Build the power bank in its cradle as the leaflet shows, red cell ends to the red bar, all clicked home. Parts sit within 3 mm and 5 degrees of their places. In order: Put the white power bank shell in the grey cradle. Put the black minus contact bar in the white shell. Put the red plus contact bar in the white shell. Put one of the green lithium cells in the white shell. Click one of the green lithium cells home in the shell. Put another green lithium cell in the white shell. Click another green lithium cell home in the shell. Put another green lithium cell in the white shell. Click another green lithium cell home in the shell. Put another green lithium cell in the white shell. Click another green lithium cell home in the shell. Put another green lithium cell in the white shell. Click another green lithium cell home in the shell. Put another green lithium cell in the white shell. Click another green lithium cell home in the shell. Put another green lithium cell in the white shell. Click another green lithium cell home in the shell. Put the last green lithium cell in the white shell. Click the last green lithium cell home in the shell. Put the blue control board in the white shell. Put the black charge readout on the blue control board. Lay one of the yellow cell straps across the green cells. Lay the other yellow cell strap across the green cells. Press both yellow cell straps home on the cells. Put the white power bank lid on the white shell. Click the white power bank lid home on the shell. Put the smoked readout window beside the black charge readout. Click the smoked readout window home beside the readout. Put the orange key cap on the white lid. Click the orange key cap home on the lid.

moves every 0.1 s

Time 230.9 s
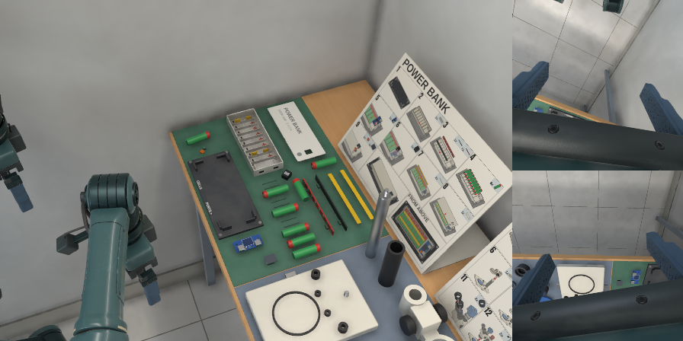C549 R447715380500600500442500581110e448673305 L388704419500600500442500581110e335665470

hold
B503499499
B509495496
B519490491
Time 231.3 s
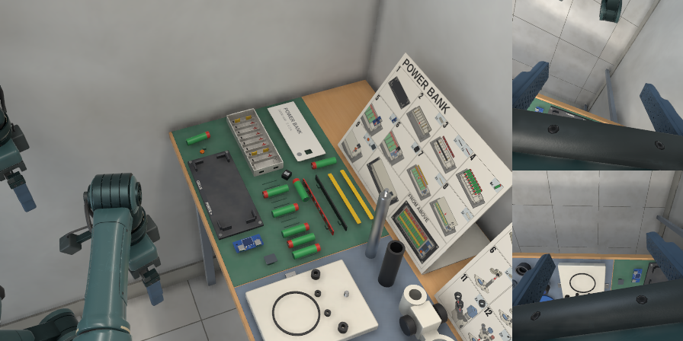C549 R450715379501600500442500582110e450673305 L391704420500600500443500582110e337665470

B529485487
B537480484
B544476480
B550473477
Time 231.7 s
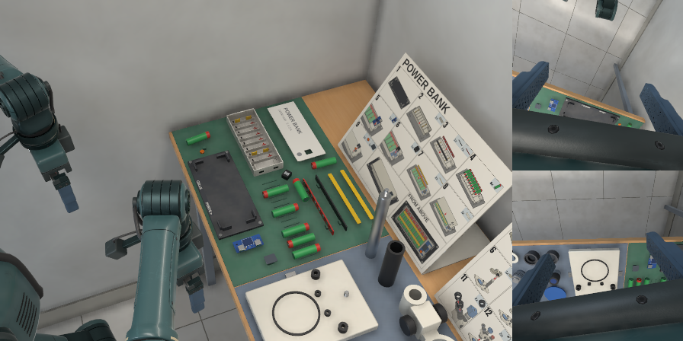C549 R469715376500600500447500585110e464673302 L413704419500600500447500585110e359665472

B555470475
B558468474
B560468473
B560468473
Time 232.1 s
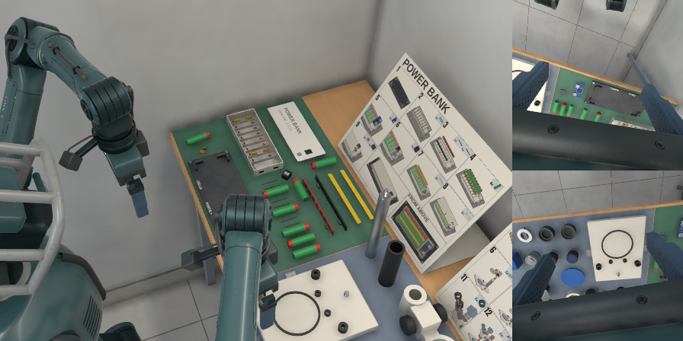C549 R498715369500600500454500589110e486673296 L445704416500600500454500589110e395665474

B558468474
B555470475
B550472477
B545476479
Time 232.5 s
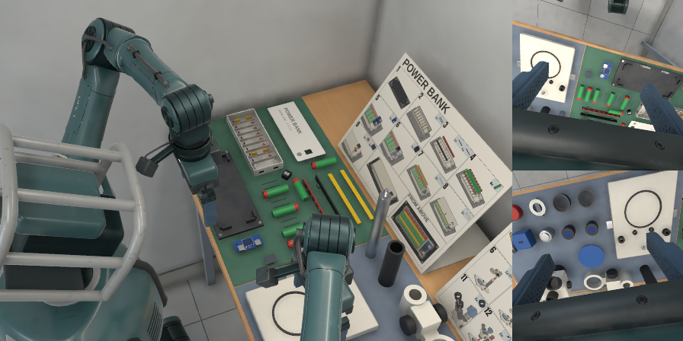C549 R525715360500600500460500592110e508673288 L476704412500600500460500592110e431665472

B538480483
B530484486
B521488490
B512494495
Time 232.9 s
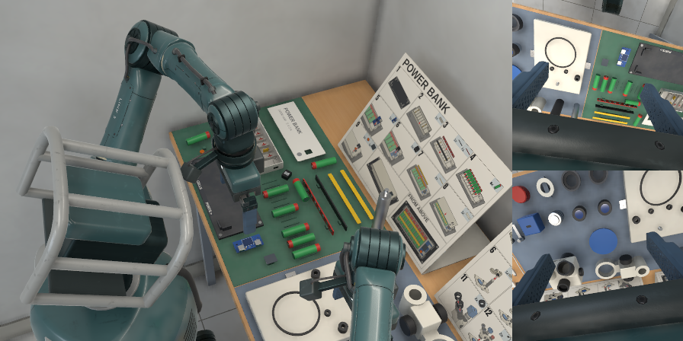C549 R538715355500600500464500593110e520673283 L491704408500600500464500593110e451665470

hold
hold
hold
hold
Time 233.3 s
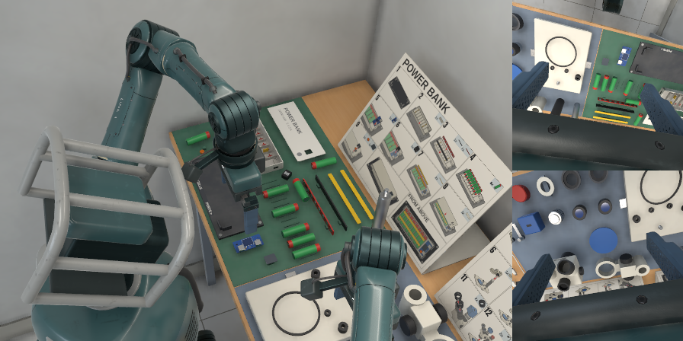C549 R538715355500600500464500593110e521673283 L490704408500600500464500593110e452665470

hold
hold
hold
L501500501
L503502505499498500500
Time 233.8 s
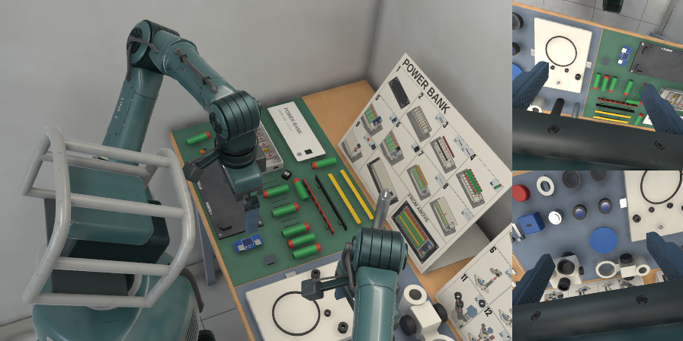C549 R538715355500600500464500593110e521673283 L491704409500600500464500593110e452665470

L506504510497495499500e501512512
L510507516495492499500e502520518
L513509522493489499500e501526523
L515513527493486499500e499531526
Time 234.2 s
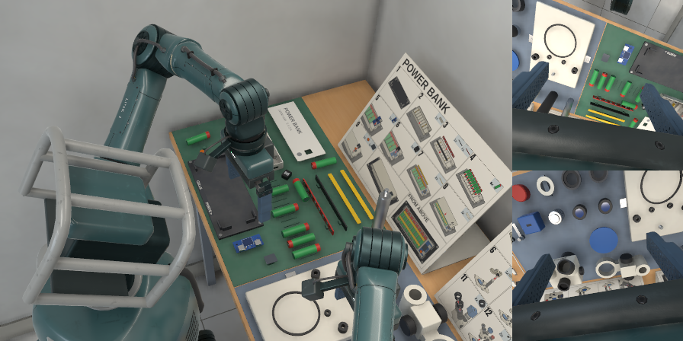C549 R538715355500600500464500593110e521673283 L496707416502600491451508587110e452673477

L516518533492483499500e495537528
L516523539492480499500e491542529
L514528545493477500500e486545528
L511533550494474501500e479546526
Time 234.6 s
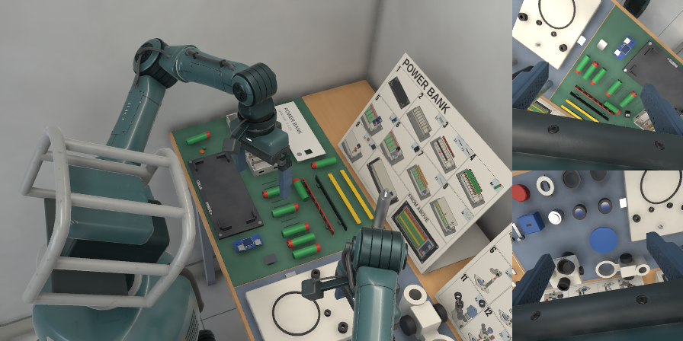C549 R538715355500600500464500593110e521673283 L502718434507598482427517566110e448690489

L506537554495471502500e473545522
L500541556497469503500e468543518
L493543557499468504500e464539513
L487544556501469505500e461534509
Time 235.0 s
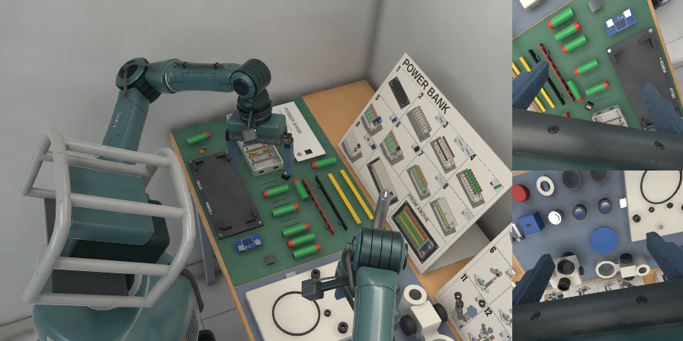C549 R538715355500600500464500593110e521673283 L501736458510598481404515525110e435709497

L480542555503470506500e460528505
L475538551504471507500e460518501
L471533546506474507500e463513499
L471528540507477506500
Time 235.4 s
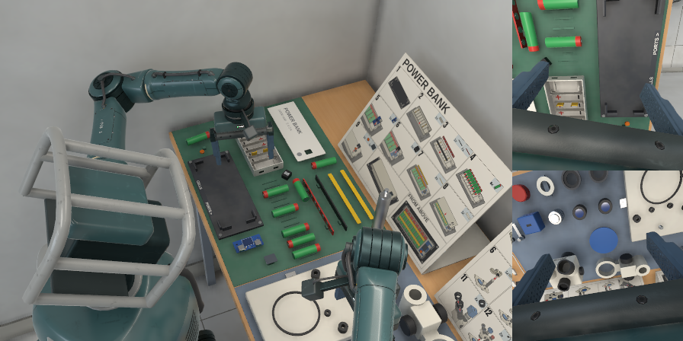C549 R538715355500600500464500593110e521674283 L490751479506599491401505486110e418718498

L472522534506481506500
L475516527505485505500
L481511519505489504500
L488507511504493503500
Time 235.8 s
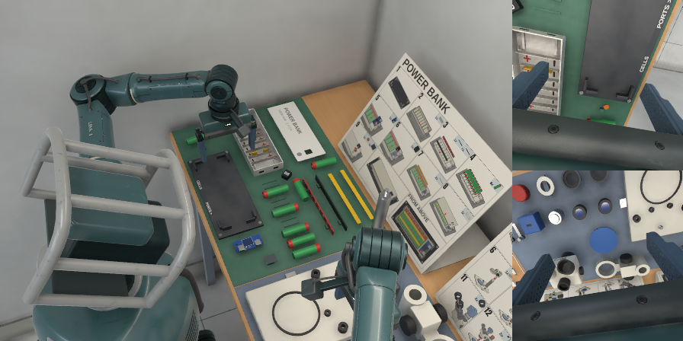C549 R538715355500600500464500593110e521674283 L480758489501600499406501466110e407719496

L495503505
hold
hold
L504502508500500500494
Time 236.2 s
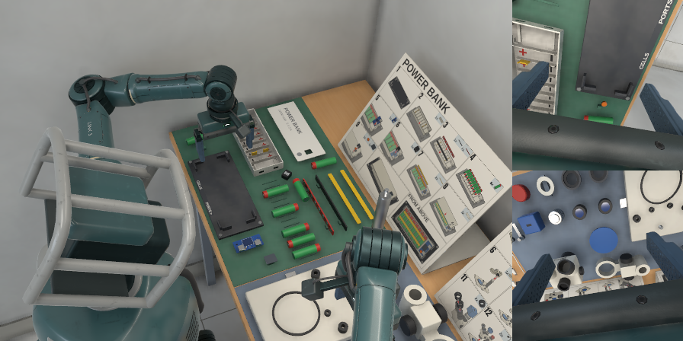C549 R538715355500600500464500593110e521674283 L480758490500600500407500464110e407719496

L508504517
L513507527
L517509535
L520510541
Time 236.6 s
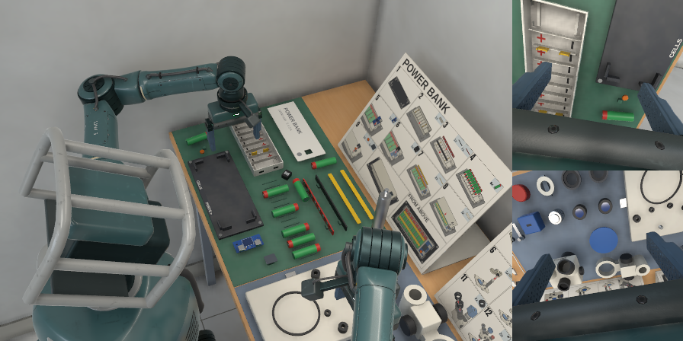C549 R538715355500600500464500593110e521674283 L486761503500600500407500464104e411720497

L520511542500499500500
L518510539
L516508534
L512506525
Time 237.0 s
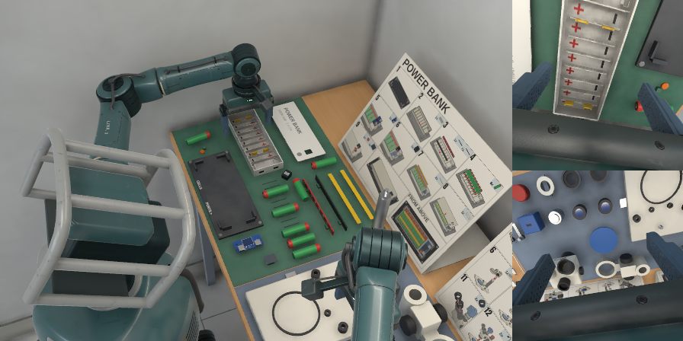C549 R538715355500600500464500593110e521674283 L493765519500600499407499463104e421721499

L509504516
L504502508
hold
L500500500
hold
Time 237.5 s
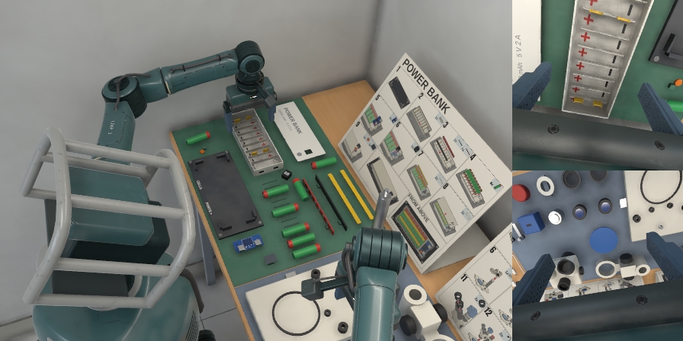C549 R538715355500600500464500593110e521674283 L494766522500600500407500463104e424722499

L501501499500500500492
L503506494
L505513489
L505518489
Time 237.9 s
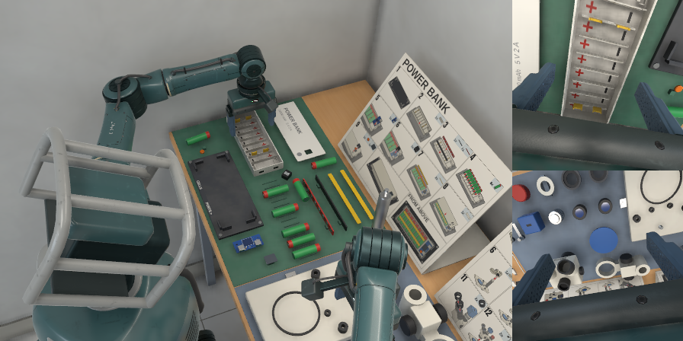C549 R538715355500600500464500593110e521674283 L495769519500600500407500463096e424723499

L503520492
L502519495
L501516498
L500509500
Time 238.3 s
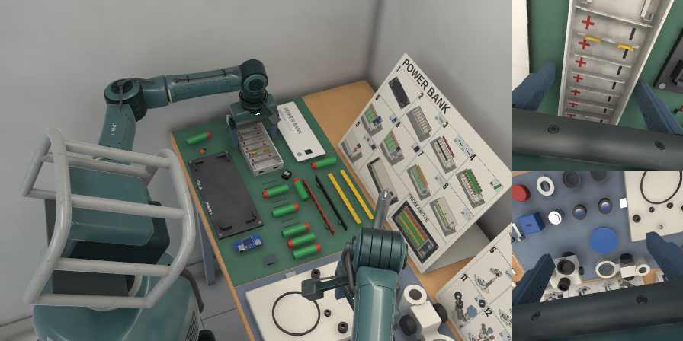C549 R538715355500600500464500593110e521674283 L496777517500600500407500463096e424724499

L500504500
L500501500
hold
L500500500500500500474
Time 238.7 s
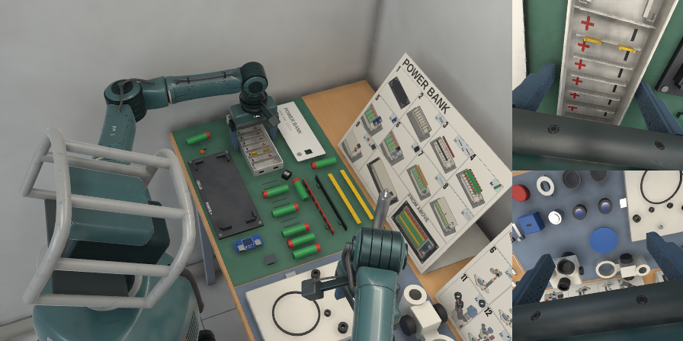C549 R538715355500600500464500593110e521674283 L496778517500600500407500463096e424725499

hold
hold
hold
hold
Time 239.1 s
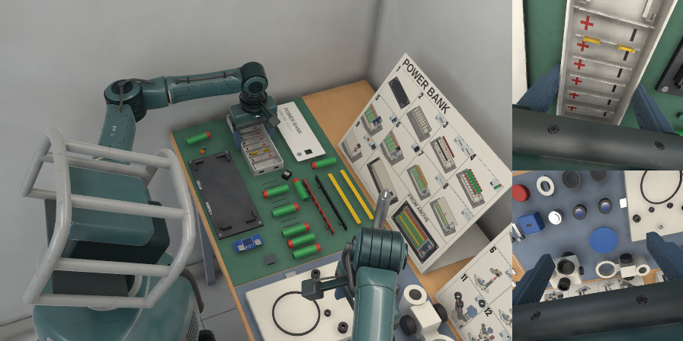C549 R538715355500600500464500593110e521674283 L496778517500600500407500463079e424725499

hold
L500498500
L500491500
L500484499
L497483494
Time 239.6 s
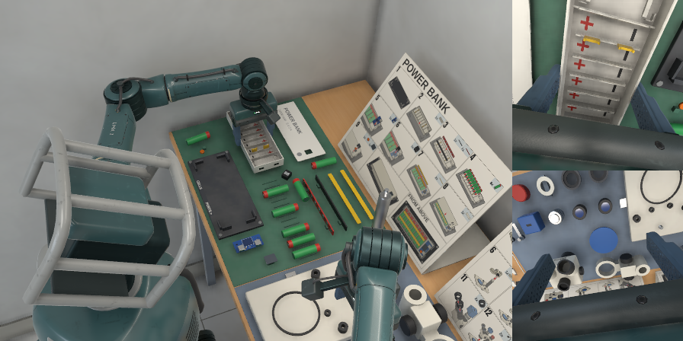C549 R538715355500600500464500593110e521674283 L496774517500600500407500463079e424724499

L493486487
L487490476
L482494466
L479497459
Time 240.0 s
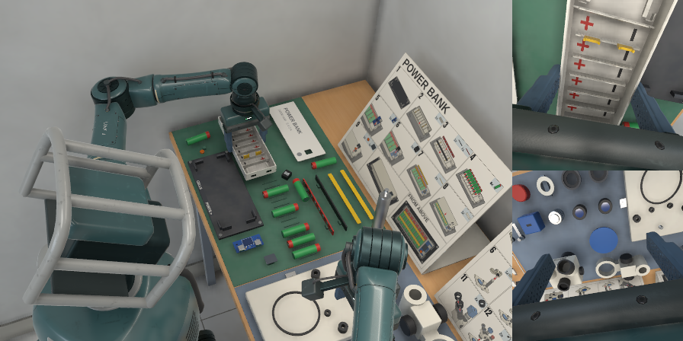C549 R538715355500600500464500593110e521674283 L490770505500600500407500463079e417722498

L478499457
L480500460499500500500
L483500465
L487500474
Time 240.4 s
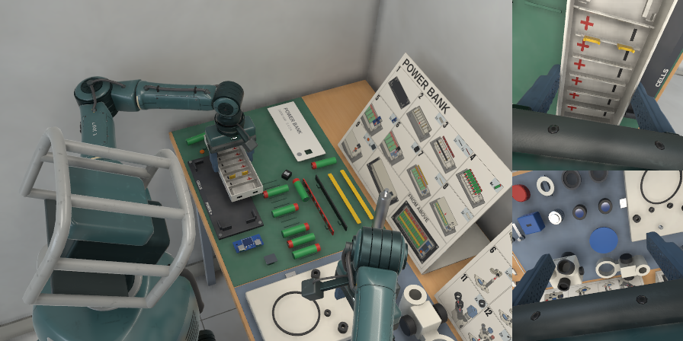C549 R538715355500600500464500593110e521674283 L482770489500600500407500463079e409721497

L491500483
L496500492
hold
L500500500
hold
L500500499
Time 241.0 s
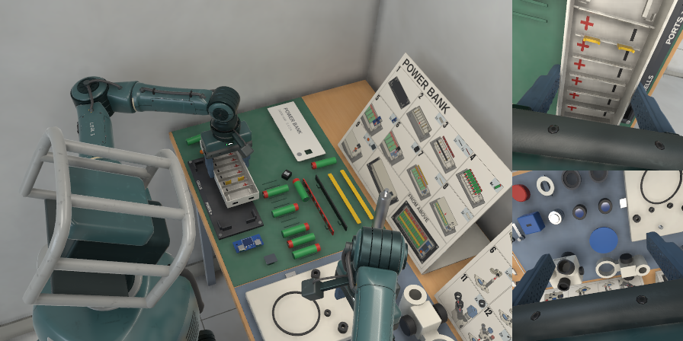C549 R538715355500600500464500593110e521674283 L481770486500600500407500463079e407721496

L498501494
L497502487
L495504481
L495504479
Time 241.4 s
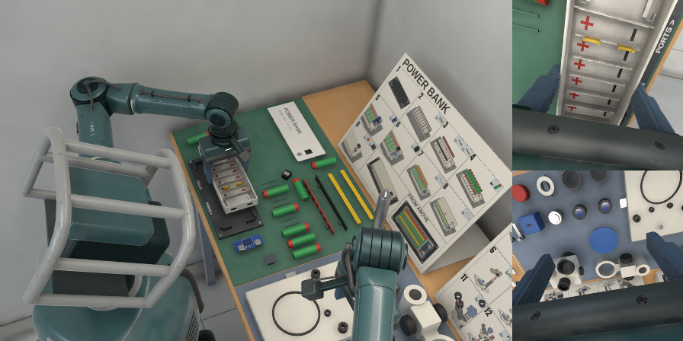C549 R538715355500600500464500593110e521674283 L480771481500600500407500463079e406721496

L495504482
L497503487
L498504493
L500506498
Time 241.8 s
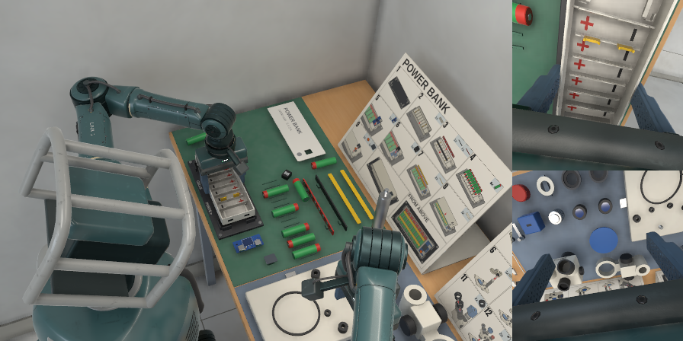C549 R538715355500600500464500593110e521674283 L478772475500600500407500463079e406721496

L500507500
L500507500
L500508500
L501510500500499500500
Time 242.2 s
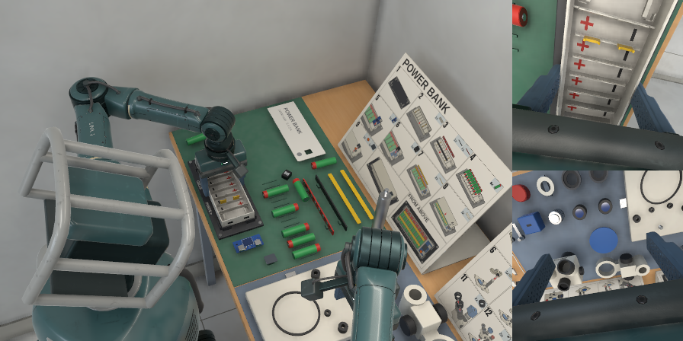C549 R538715355500600500464500593110e521674283 L478775475500600500407500463079e406721496

L501507500
L501508500
L501510500
L501511500
